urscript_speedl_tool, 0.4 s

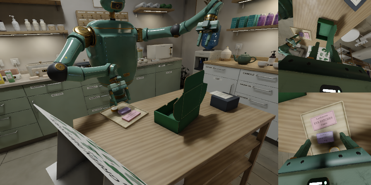R -124 358 741, 29 90 -31, -71 -1 -70, 97. L 363 46 798, -33 89 -32, 69 0 -72, 35. Camera 444, -2 38 92, 100 5 0

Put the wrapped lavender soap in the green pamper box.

speedl(in_tool([-0.049, -0.007, 0.107, -0.04, 0.00, 0.09]), a=5) # right
rq_move(30) # right
speedl(in_tool([0.000, 0.000, 0.000, 0.00, 0.00, 0.00]), a=5) # left
rq_move(174) # left
